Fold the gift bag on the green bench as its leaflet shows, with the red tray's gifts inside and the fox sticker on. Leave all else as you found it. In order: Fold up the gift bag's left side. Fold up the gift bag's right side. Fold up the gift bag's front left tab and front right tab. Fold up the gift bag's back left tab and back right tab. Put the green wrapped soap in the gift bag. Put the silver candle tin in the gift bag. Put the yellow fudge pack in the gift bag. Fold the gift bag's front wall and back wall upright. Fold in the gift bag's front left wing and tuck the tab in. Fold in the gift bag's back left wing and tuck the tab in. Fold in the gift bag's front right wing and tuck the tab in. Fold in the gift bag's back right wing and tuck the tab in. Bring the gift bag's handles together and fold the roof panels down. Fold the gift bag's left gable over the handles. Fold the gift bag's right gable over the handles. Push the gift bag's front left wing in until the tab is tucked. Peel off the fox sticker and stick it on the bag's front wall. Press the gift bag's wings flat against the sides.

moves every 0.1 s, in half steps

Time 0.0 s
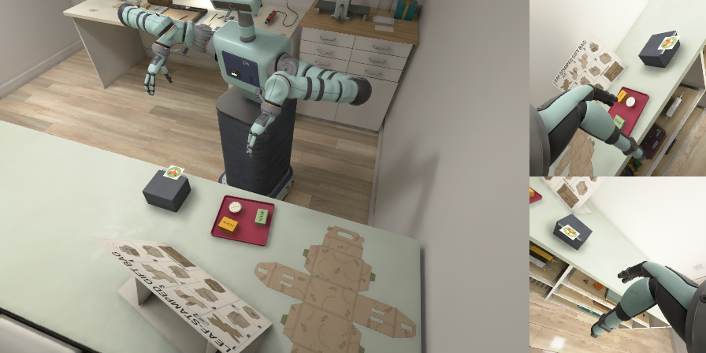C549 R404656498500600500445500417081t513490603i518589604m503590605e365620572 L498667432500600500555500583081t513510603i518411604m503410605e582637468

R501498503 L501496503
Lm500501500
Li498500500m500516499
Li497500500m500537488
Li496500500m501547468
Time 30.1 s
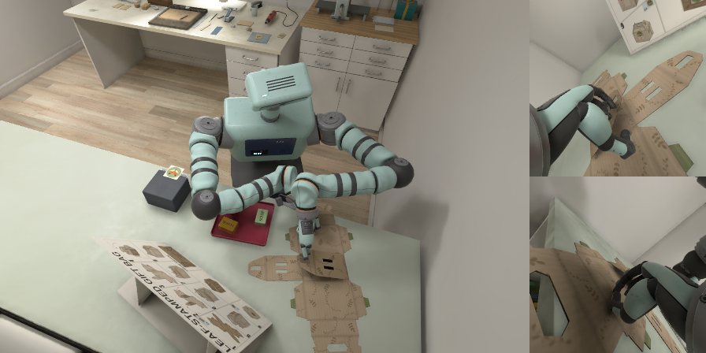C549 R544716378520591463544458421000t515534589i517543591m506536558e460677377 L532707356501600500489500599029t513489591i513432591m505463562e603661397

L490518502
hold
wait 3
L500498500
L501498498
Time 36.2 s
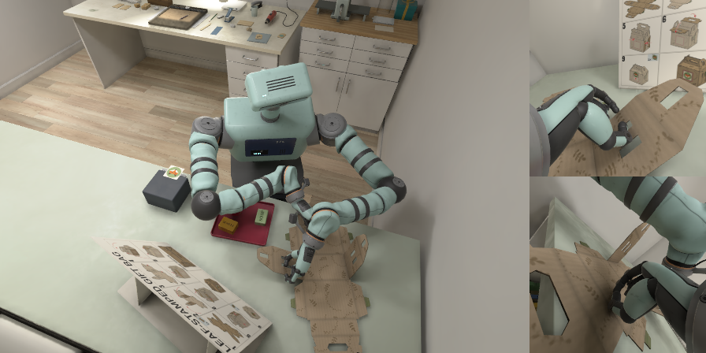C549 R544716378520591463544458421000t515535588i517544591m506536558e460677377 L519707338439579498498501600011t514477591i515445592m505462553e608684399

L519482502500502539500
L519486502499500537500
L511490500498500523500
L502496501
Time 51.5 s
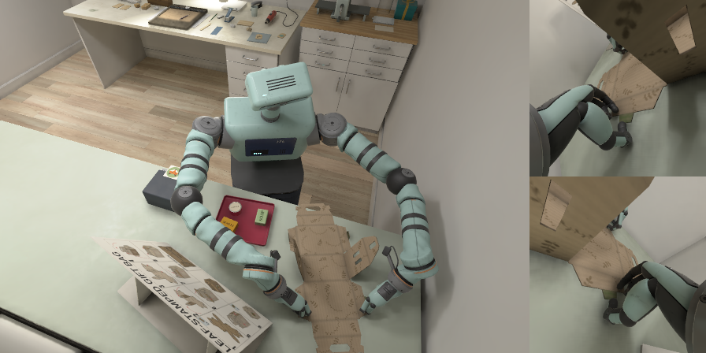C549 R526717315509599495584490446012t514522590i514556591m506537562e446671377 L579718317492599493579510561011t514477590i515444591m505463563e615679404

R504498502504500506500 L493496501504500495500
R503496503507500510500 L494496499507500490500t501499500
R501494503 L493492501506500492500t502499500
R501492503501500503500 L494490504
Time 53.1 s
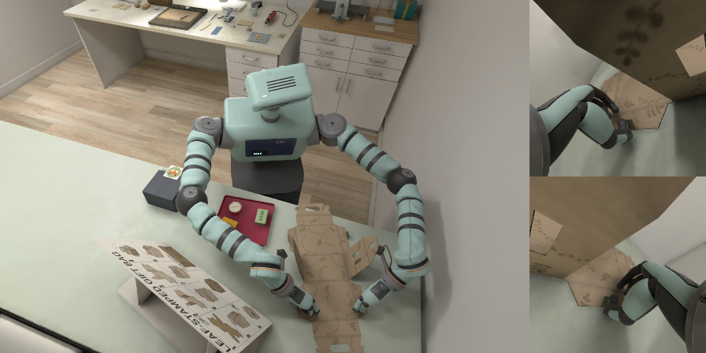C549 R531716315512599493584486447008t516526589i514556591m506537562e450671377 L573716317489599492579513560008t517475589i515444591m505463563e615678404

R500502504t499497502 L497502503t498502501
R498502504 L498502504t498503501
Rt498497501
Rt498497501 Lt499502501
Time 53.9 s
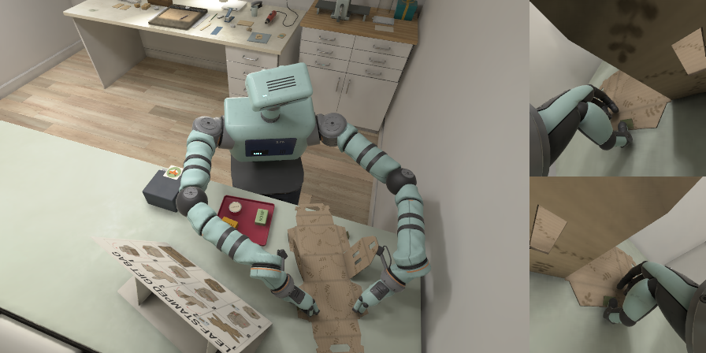C549 R531717315512599493584486447011t514523591i514556591m506537562e450672377 L573717317489599492579513560011t514477590i515444591m505463563e615679404

hold
L497496503
hold
Rt500499500
hold
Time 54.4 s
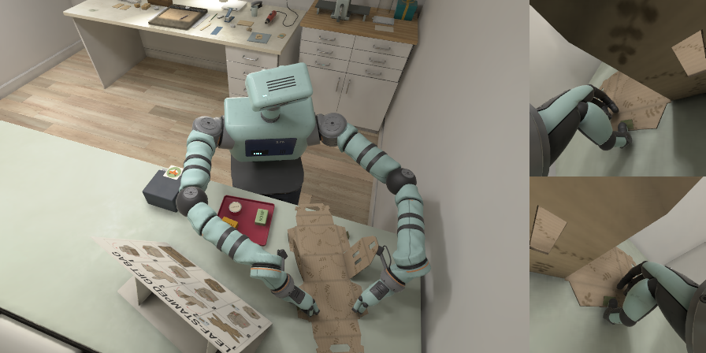C549 R531717315512599493584486447012t514523591i514556591m506537562e450672377 L573717317489599492579513560011t513478591i515444591m505463563e615679404

Lt501500500
R496488505 L506478501t500506501i499494500
R493470506t501499501 L522448499t499513500i498488500
R477458512498504499500t501500500 L525416498t499515503i498484504
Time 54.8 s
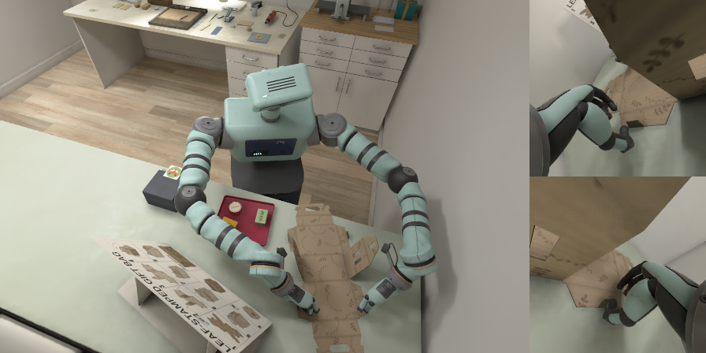C549 R530713315512599493583486447012t514522591i514556591m506537562e449670377 L577709316489599492579513560023t513486592i513436592m505463563e615677404

R453460523498508499500t500501500e445466506 L518388495t499515507i499483510
R433462532499512497500 L496376498t500514511i500485513
R425464535499512497500 L468380508t501511510
R426464533498512499500 L446392524500498500500e484444497
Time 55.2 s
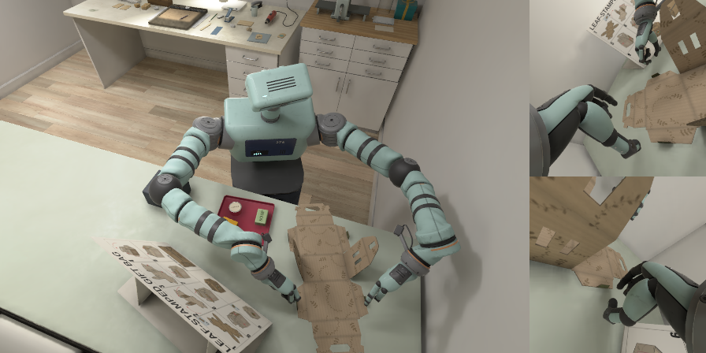C549 R516705321513599490578484440011t514523591i514556591m506537562e433661380 L573683316489599492579514560049t513503604i513418605m505463563e611665401

R428464534498512499500 L430410543500496500500t500503502i500499501
R430464534499514497500 L425444565500492500500
R430464534499514497500 L422486586500486500500
R428464534498512499500 L421514598502482501500
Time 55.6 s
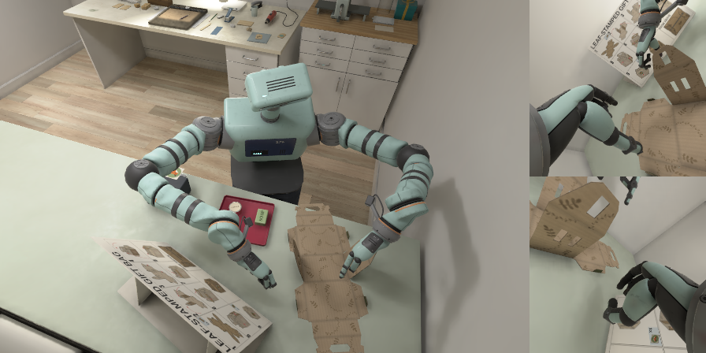C549 R501698328513598487571481432011t514523591i514556591m506537562e417655387 L557675332491599490573513567051t513504605i513417605m505463563e616656408

R429464532498512499500 L421522603504482500500
R429466532500512500500 L419522602504480500500
R427466531500512500500 L418524601504476500500
R429464532499514497500e450478552 L416526600504476500500
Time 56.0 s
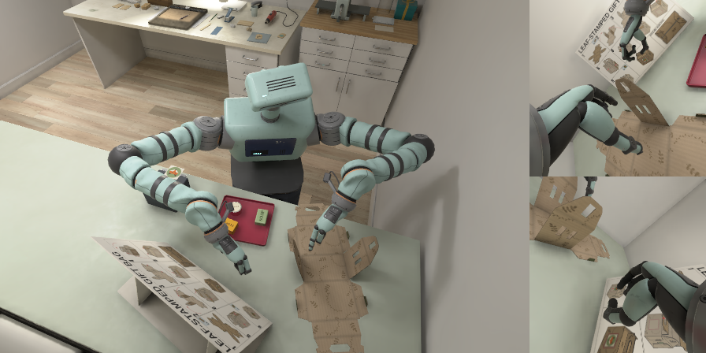C549 R485690335513598484564479426011t514523591i514556591m506537562e403651398 L539681354493599491560511579051t513504605i513417605m505463563e620651413

R428464534499514497500e451484555 L415526598504474500500
R431464533498512499500e456488555 L414526593504472500500
R430466530498512499500e458496556 L412528590507470499500
R431464533498512499500e460496559 L407530585507468499500
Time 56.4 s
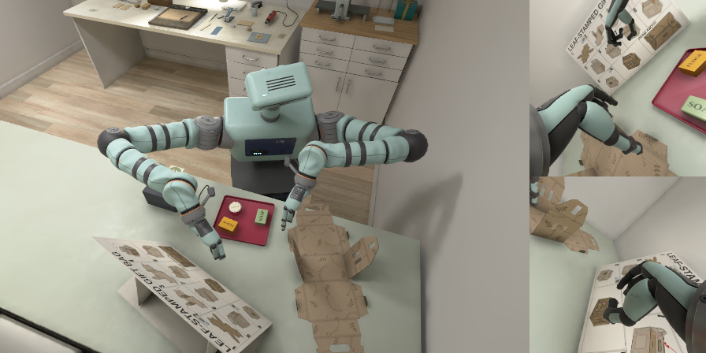C549 R469683342513597481556477420011t514523591i514556591m506537562e392648411 L520687374497600493542507591051t513504605i513417605m505463563e609642407

R431466533500512500500 L404534582505468498500
R431464533501512498500 L413538573504468500500
R431466533498514499500 L428546558504472500500
R449472525498510499500 L452538538504482500500
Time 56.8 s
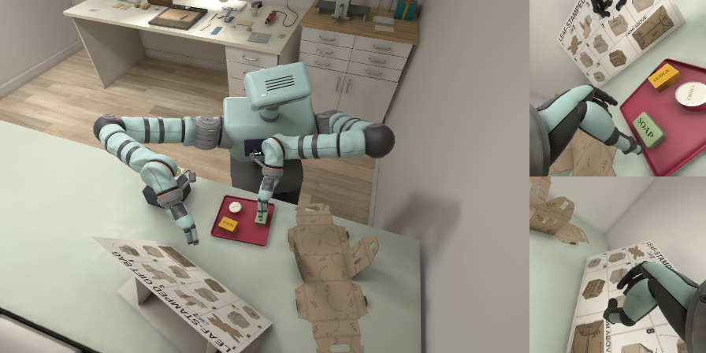C549 R453676348512597478548475416011t514523591i514556591m506537562e384648426 L502697389500600495521504598051t513504605i513417605m505463563e579631399

R480486511500504500500 L482518516502492501500
R501494503
hold
hold
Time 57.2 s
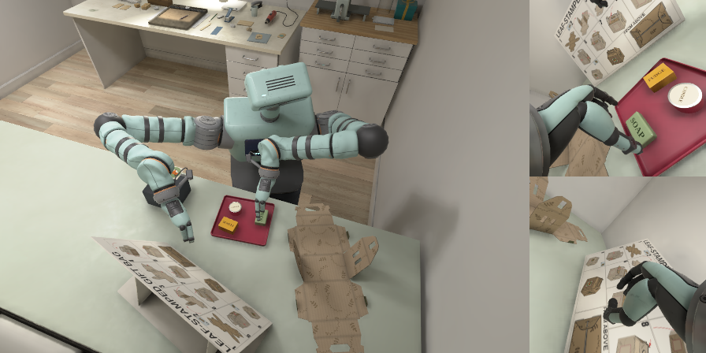C549 R452675349512597479547475415011t514523591i514556591m506537562e383648429 L501699389499600496519504598051t513504605i513417605m505463563e574630399

hold
hold
R504496502 L500496504
L503496503
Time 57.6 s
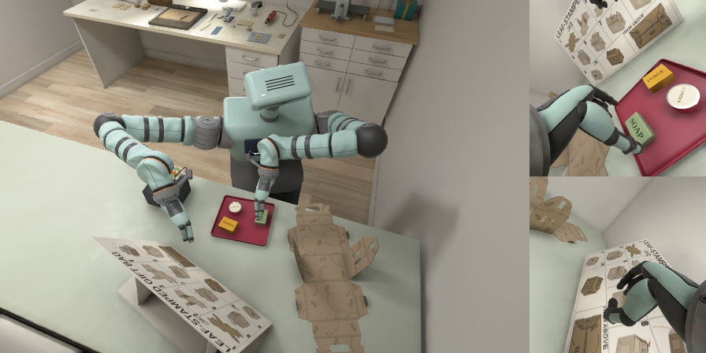C549 R452675349512597479547475415011t514523591i514556591m506537562e383648429 L500699390499600496519504598051t513504605i513417605m505463563e574630399

hold
R501496503
hold
hold
Lt500501500i501499500m500500503
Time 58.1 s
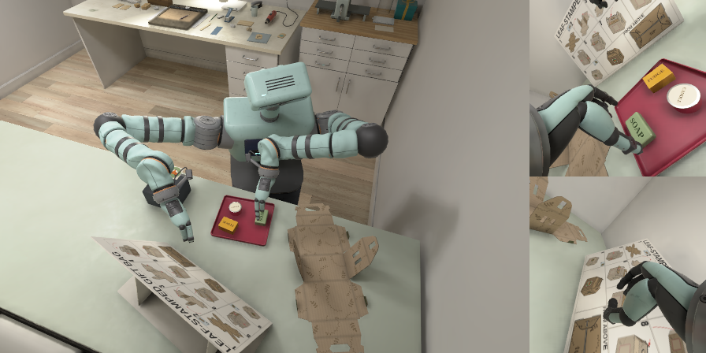C549 R452675349512597478547475415011t514523591i514556591m506537562e383648429 L500698390499600496519504598051t513504605i513417605m505463563e574630399

Lt500503499i502497499m499498517
Lt500505499i504495499m498481535
Lt500505499i504495499m498454538
Lm499455525
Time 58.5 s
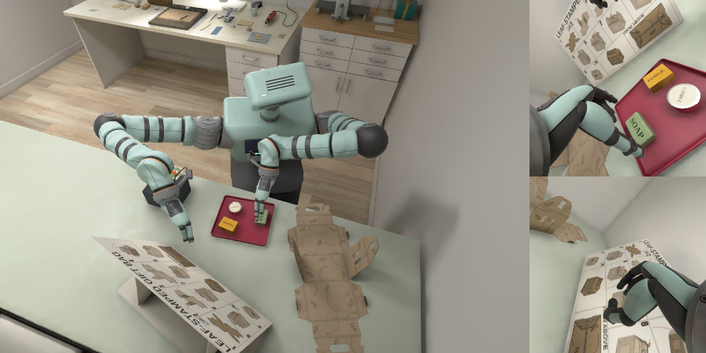C549 R452675349512597479547475415011t514523591i514556591m506537562e383648429 L501698390499600496519504598067t513509604i516412604m504447597e574630399

Lm500465508
Lm500483500
hold
L501500503t500498500i500505501m500503499
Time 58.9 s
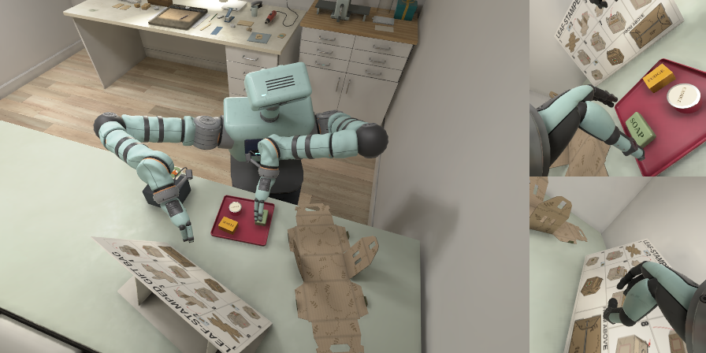C549 R452675349512597479547475415011t514523591i514556591m506537562e383648429 L501698390499600496519504598081t513510603i517411604m503412606e574630399

L504520502t500496501i500506501m500504500
L508540501502502501500t500495501m500505500
L506544501t500492502i500503501m500500501
L504538500t500498500i501500500m500501500
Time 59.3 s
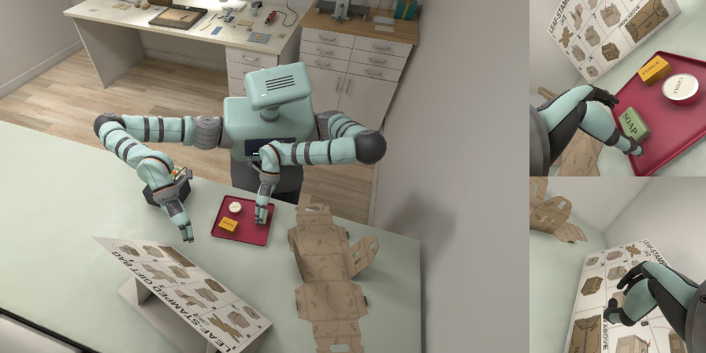C549 R452675349512597479547475415011t514523591i514556591m506537562e383648429 L501706389499600497520503598076t513505605i517417605m503416605e574635396

L504532502
L501528503
L501514503
hold
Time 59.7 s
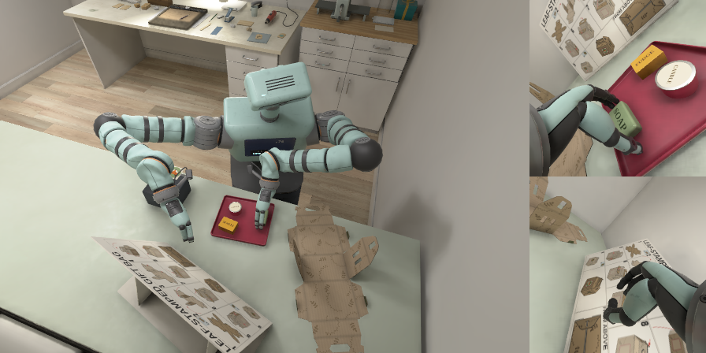C549 R452675349512597478547475415011t514523591i514556591m506537562e383648429 L501712389499600497520503598075t513505604i518417605m503417605e572639394

hold
hold
hold
L504498502
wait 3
Lt500493500i499506500m500505500
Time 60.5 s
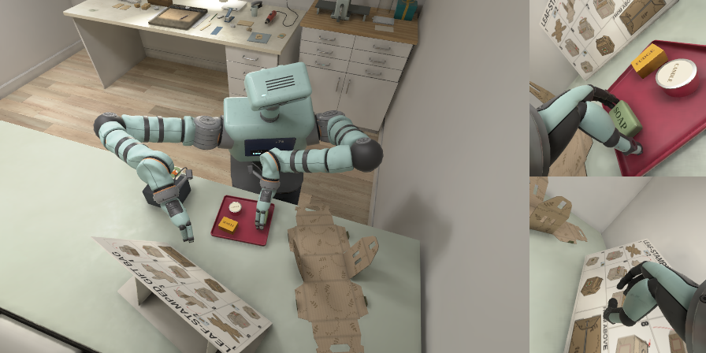C549 R452675349512597479547475415011t514523591i514556591m506537562e383648429 L502712389499600497520503598076t513505604i518417605m503417605e572639394

Lt500487500i499511500m500511500
Lt500487500i500512500m500512500
Lt499494500i500510500m500511500
Lt499499500i500499500m500501500
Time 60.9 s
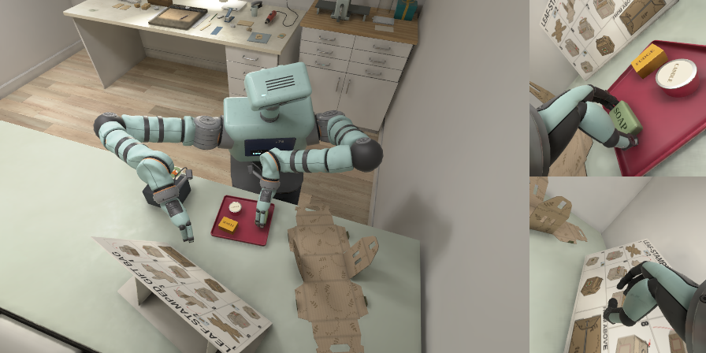C549 R452675349512597479547475415011t514523591i514556591m506537562e383648429 L502712389499600497520503598055t513495604i518428605m503427606e572639394

Lt500493500i500501500
Lt501487500i500503500m500500499
Lt501485500i500507500m500503500
L502484501t501488500m500505500
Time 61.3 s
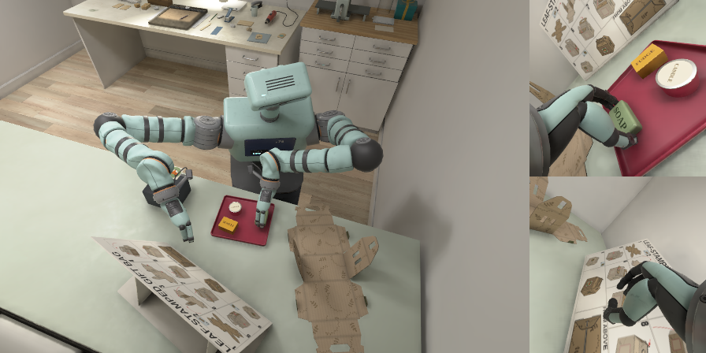C549 R452675349512597478547475415011t514523591i514556591m506537562e383648429 L502712389499600497520503598054t513493605i518426605m503426605e572639394

L502460501i500508500
L522446490500496500500m500505499
L552446471500490500500
L581456451500484500500
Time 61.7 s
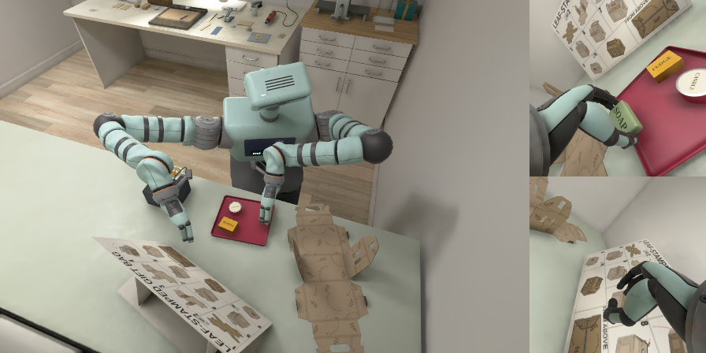C549 R452675349512597478547475415011t514523591i514556591m506537562e383648429 L507703386499600497517503599054t513493605i518427605m503427605e581633398

R504496502 L598468437500478500500
L606480429500478500500
L606486429498482499500
L604488428498486499500
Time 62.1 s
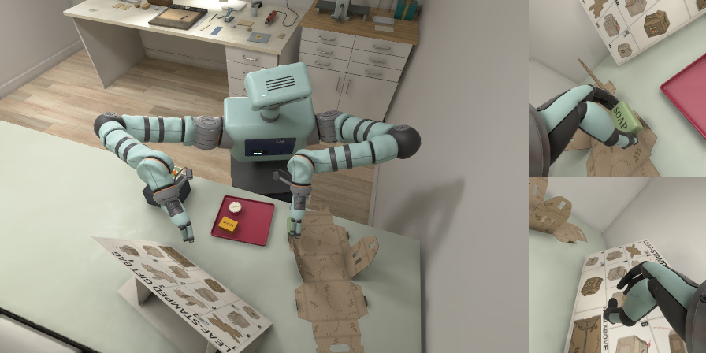C549 R452675349512597479547475415011t514523591i514556591m506537562e383648429 L530698370499600497502503600054t513493605i518427605m503427605e603637406

L605490427498488499500
L604490424498492499500
L604490424498494499500
L590504435
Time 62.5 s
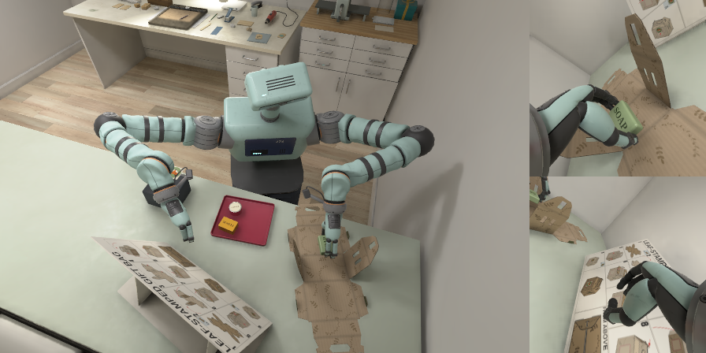C549 R452675349512597478547475415011t514523591i514556591m506537562e383648429 L553696353499600497495503600054t513493605i518427605m503427605e618644414

L562528455
L533532475
L512516492
hold
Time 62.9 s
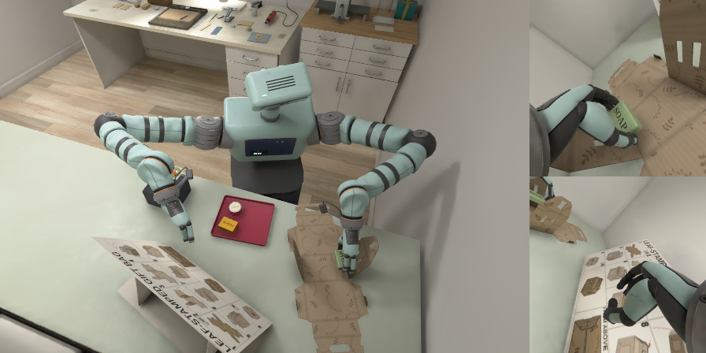C549 R452675349512597479547475415011t514523591i514556591m506537562e383648429 L562702346499600497495503600054t513493605i518427605m503427605e621649416

hold
hold
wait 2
L499496502
R501496503
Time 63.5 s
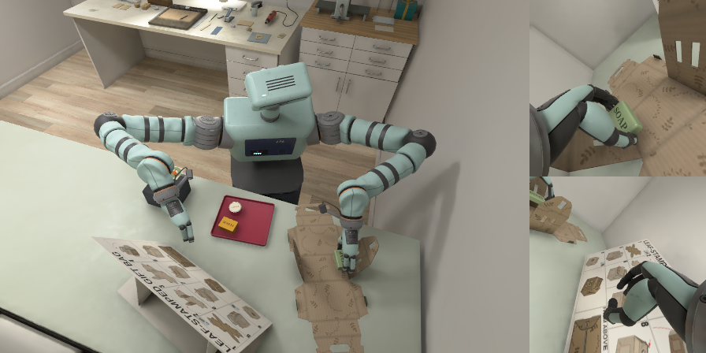C549 R452675349512597479547475415011t514523591i514556591m506537562e383648429 L562702346500600496495504600054t513493605i518427605m503427605e621649415

L499496502
hold
hold
L501518503
L501538503
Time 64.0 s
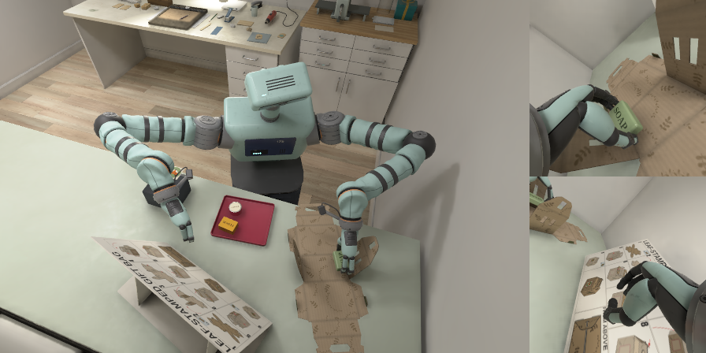C549 R452675349512597478547475415011t514523591i514556591m506537562e383648429 L562705346500600496495504600054t513493605i518427605m503427605e621650415

L501542503
L501536503
L501524503
L499514502
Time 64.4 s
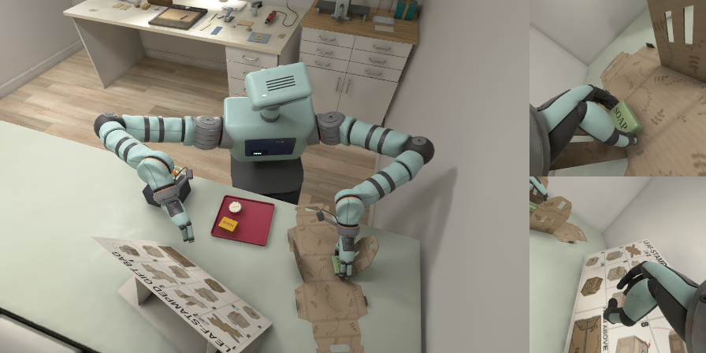C549 R452675349512597479547475415011t514523591i514556591m506537562e383648429 L562712346500600496495504600054t513493605i518427605m503427605e621653414

hold
L501500503
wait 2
Lt500491499i499506500m500503500
L504500502t500497500i500502500m500501500
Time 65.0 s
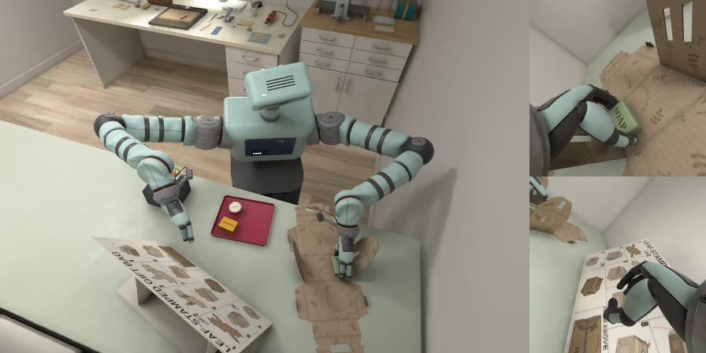C549 R452675349512597479547475415011t514523591i514556591m506537562e383648429 L562713346500600496495504600054t513493605i518427605m503426605e621654413

Lt500501500i500499500m500499500
Lt500501500i500499500
Lt500502500i500498500m500498500
L501494503t500502500i500497500m500497500
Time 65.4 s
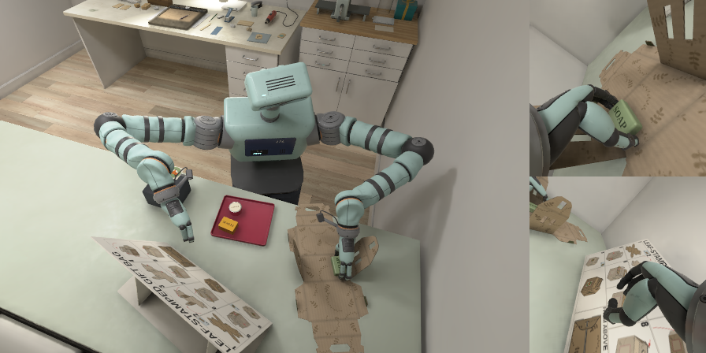C549 R452675349512597479547475415011t514523591i514556591m506537562e383648429 L562713346500600496495504600058t513495605i518425605m503425605e621654413

L501476503t500502500
L497458507500502500500t500502500i500499500
L477452522500514500500
L454454543500528500500t500502500
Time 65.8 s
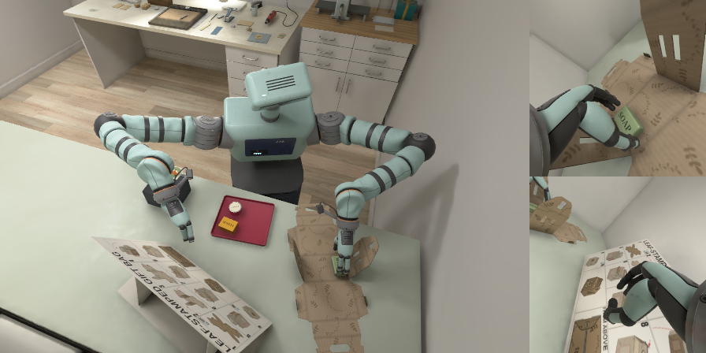C549 R452675349512597478547475415011t514523591i514556591m506537562e383648429 L558705349499600496502504600062t513497605i518423605m503423605e622651415

L431464561500542500500
L413476573500554500500
L406480574500560500500e486492487
L403478570502562501500e475490478
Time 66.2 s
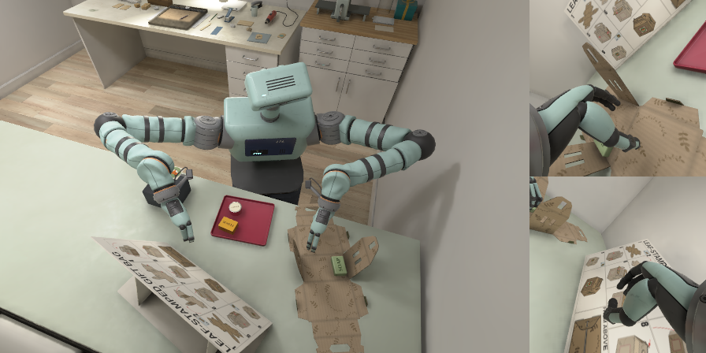C549 R452675349512597479547475415011t514523591i514556591m506537562e383648429 L539700364499600496542504591063t513498605i518423605m503423605e620648414

L395480567502562501500e466490467
L393480564501560503500e457496459
L392482561501558503500
L391484558500556500500
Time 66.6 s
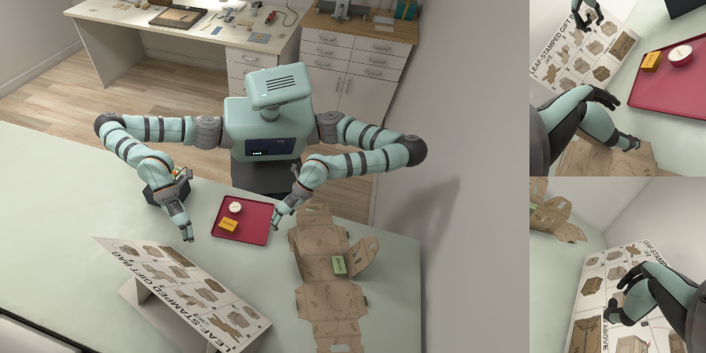C549 R452675349512597479547475415011t514523591i514556591m506537562e383648429 L515696378497600498578503563063t513498605i518423605m503423605e610646406

L391484557500552500500
L389486558501546503500
L391490558501542503500
L395496558499538502500
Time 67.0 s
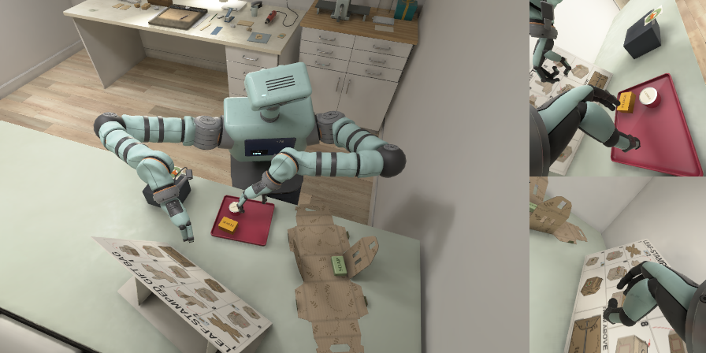C549 R452675349512597479547475415011t514523591i514556591m506537562e383648429 L491694390497600499594503533063t513498605i518423605m503423605e591646395

L408508553499530502500
L430520543501520503500
L463516525501510503500
L490504509
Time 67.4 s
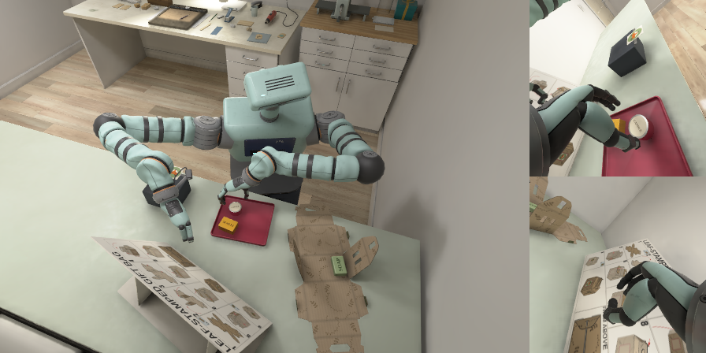C549 R452675349512597479547475415011t514523591i514556591m506537562e383648429 L478698397497600500598503521063t513498605i518423605m503423605e576648391

hold
hold
hold
hold
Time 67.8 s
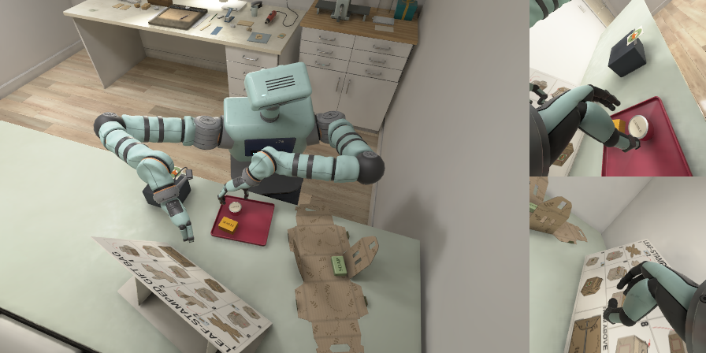C549 R452675349512597478547475415011t514523591i514556591m506537562e383648429 L479697397496600500598504521063t513498605i518423605m503423605e576648391

L499520502500502500500
L498542504
L498546504
L498540504498500499500
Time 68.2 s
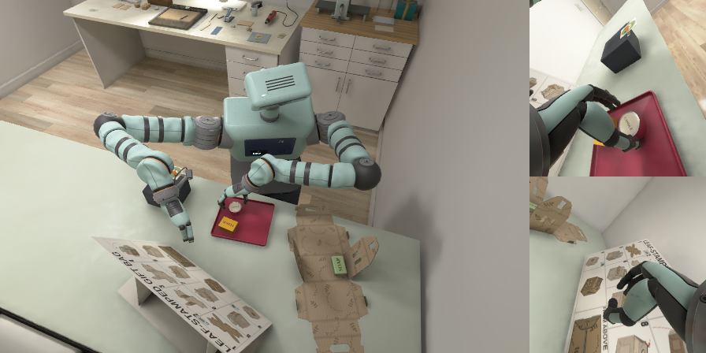C549 R452675349512597479547475415011t514523591i514556591m506537562e383648429 L478706398497600500598503520063t513498605i518423605m503423605e575653389

L501532503
L501526503
L501516503
hold
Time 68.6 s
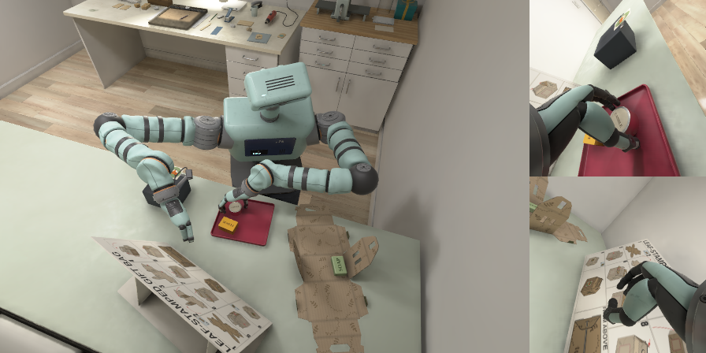C549 R452675349512597478547475415011t514523591i514556591m506537562e383648429 L478712398497600499598503520063t513498605i518423605m503423605e574658388

hold
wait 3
L504496502
hold
hold
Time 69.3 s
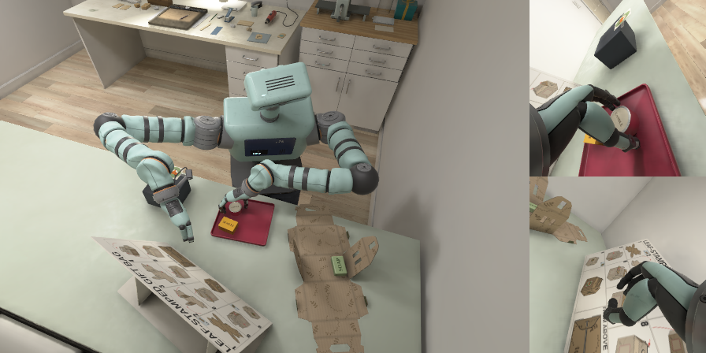C549 R452675349512597479547475415011t514523591i514556591m506537562e383648429 L478711397497600499598503520063t513498605i518423605m503423605e574658388

hold
Lt499495500i500505500m500506500
Lt499489500i500511500m500511500
Lt500489500i500511500m500512500
Lt500490500i500511500m500511500
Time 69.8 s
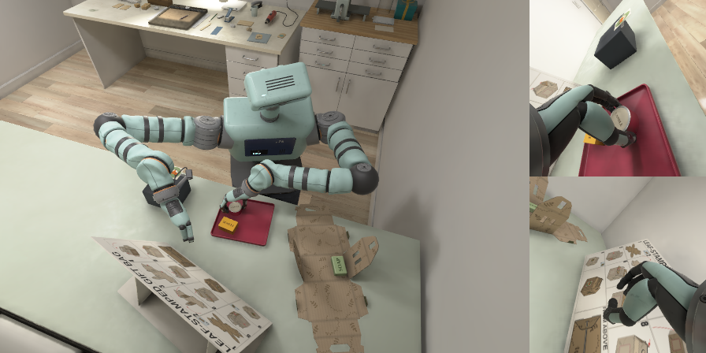C549 R452675349512597479547475415011t514523591i514556591m506537562e383648429 L478711397497600499598503520043t513489605i518433605m503433605e574658388

Lt500497500i500505500m500505500
Lt500501500i500501500m501500500
Lt500495499i500502499m500500499
Lt501490499i500505499m500501499
